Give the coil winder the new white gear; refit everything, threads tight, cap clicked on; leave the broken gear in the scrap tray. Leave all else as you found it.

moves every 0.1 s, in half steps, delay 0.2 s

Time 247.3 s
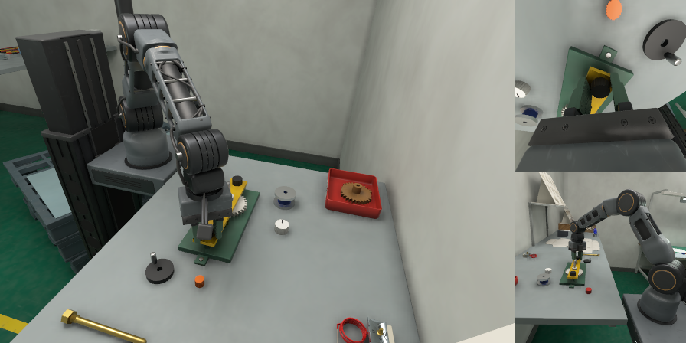C531 R479604356500600500405500467027e439520422

hold
R500500500500508500500
R500500500500544500500
R500500500500582500500
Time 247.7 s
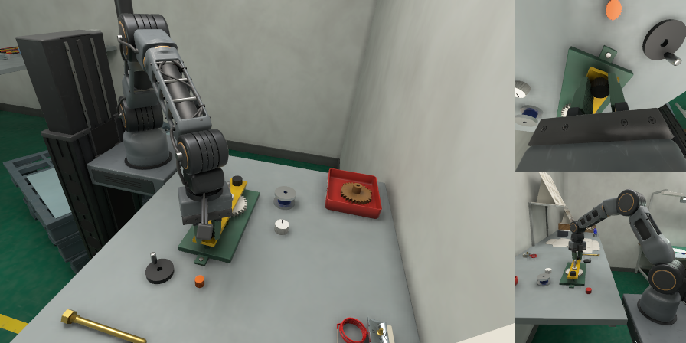C531 R479604356500600500405500470027e439520422

R500500500500598500500
R500500500500600500500
R500500500500602500500
R502500501499602502500
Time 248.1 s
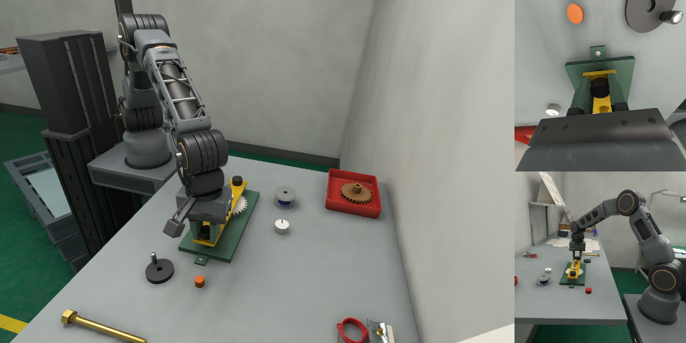C531 R479604356500600500404500528027e439520422

R502500501499600502500
R502500501499600502500
R503500499500602500500
R503500499500602500500
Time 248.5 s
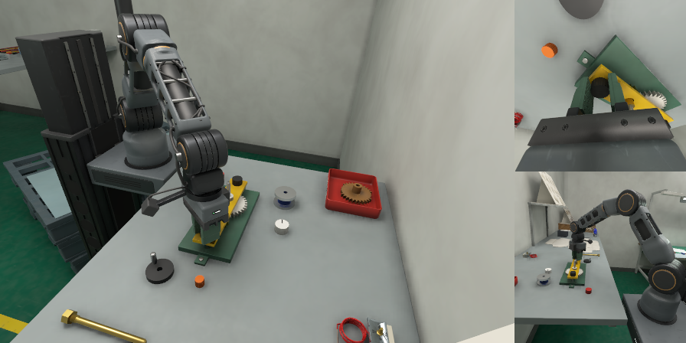C531 R479604357500600500459500591027e439520422

R501500498499602502500
R501500498499602502500
R501500498498602499500
R503500499498600499500
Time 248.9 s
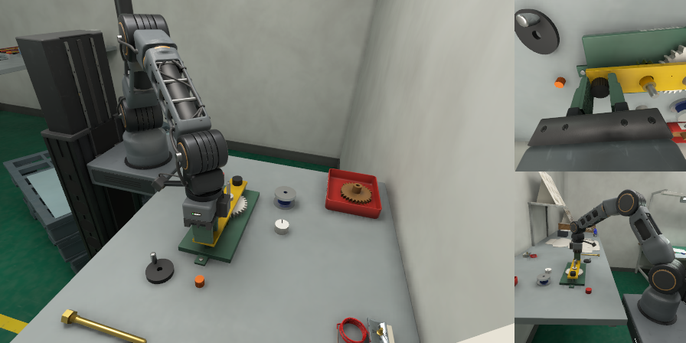C531 R479604357500600500535500594027e439520422

R501500498497600501500
R501500498499596502500
R500500500500562500500
R499500502500524500500
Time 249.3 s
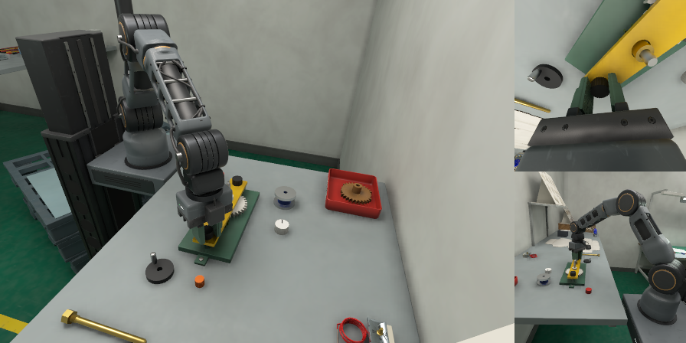C531 R480604356500600500588500547027e439520422

hold
hold
R500500500500502500511
hold
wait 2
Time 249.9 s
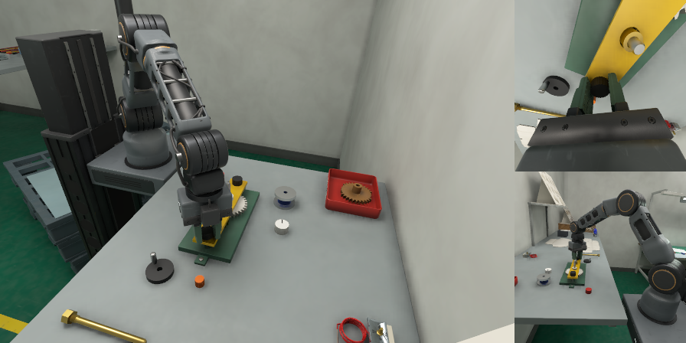C531 R479604356500600500593500538027e439520422

R500500500500502500500
hold
hold
hold
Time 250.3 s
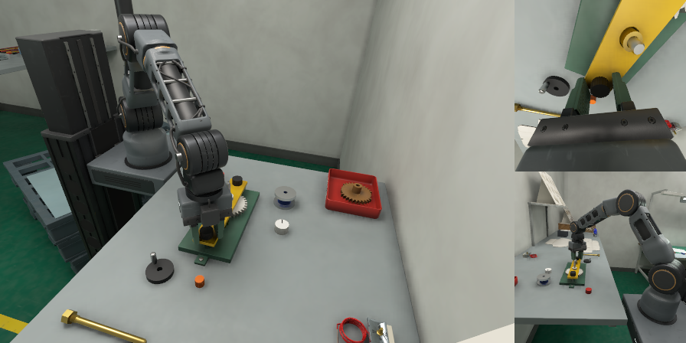C531 R479604356500600500593500537038e439520422

R500478500
R495460497500498500530
R475462483500488500500
R453476465500476500500
R440494456500470500500
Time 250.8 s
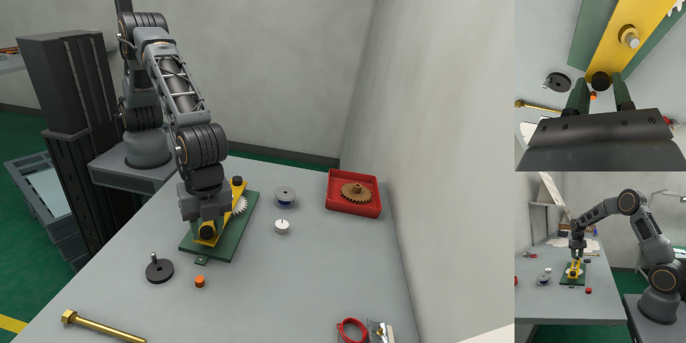C531 R478598356500600500592500539038e437518423

R437508454500470500500
R439518455500470500500
R444524458500472500500
R461530472500480500500
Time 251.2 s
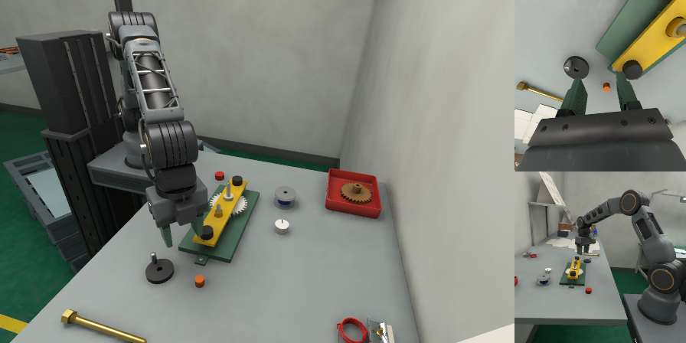C531 R465598346500600500582500558057e433520418

R480530486499490502500
R493520496499496502500
hold
hold
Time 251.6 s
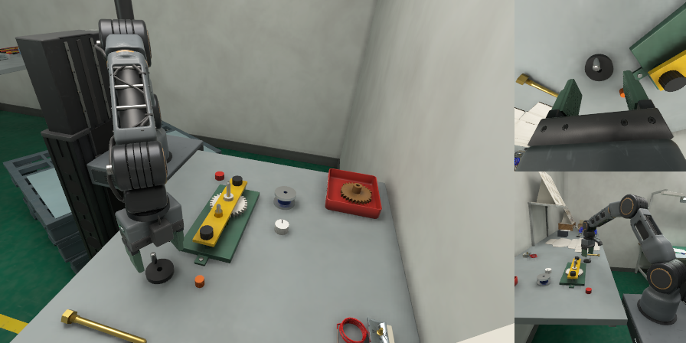C531 R458604341500600500573500568068e431523414

hold
R500500500
hold
R500508500
R502522501
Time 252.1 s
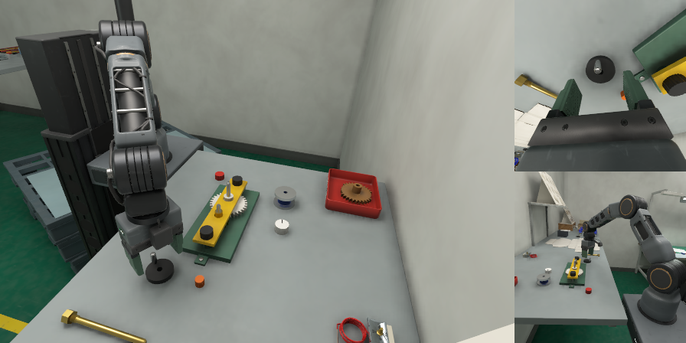C531 R458604341500600500573500568068e431523414

R502534501
R499540502
R499536502
R500528500
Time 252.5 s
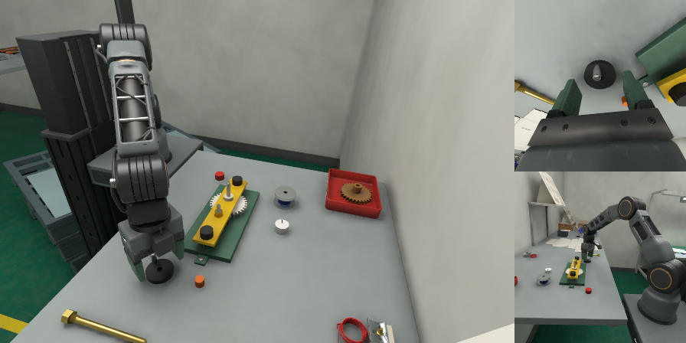C531 R458611341500600500573500568068e432525412

R500518500
hold
hold
R500500500500500500460
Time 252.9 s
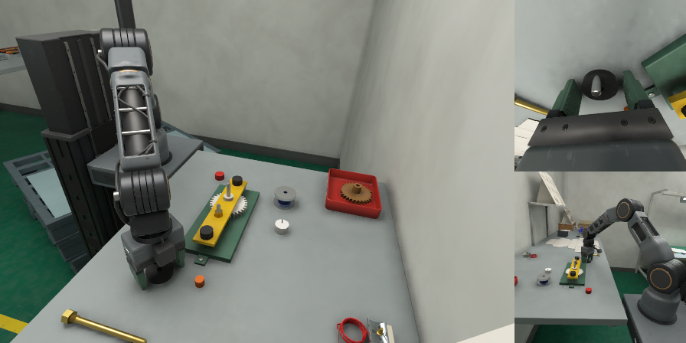C531 R458615341500600500573500568068e433526411

R500500500500500500460
R500500500500500500460
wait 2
R500500500500500500460
R500500500500500500490
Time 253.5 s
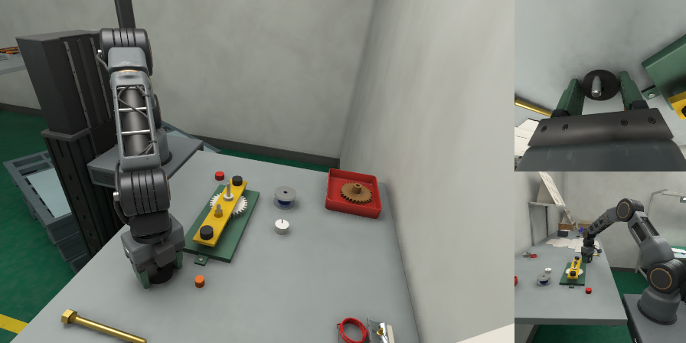C531 R458615341500600500573500568054e432526411

R500500500500500500490
R500500500500500500490
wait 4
R504476505500498500500
R510452511500496500500
R522434527500488500500
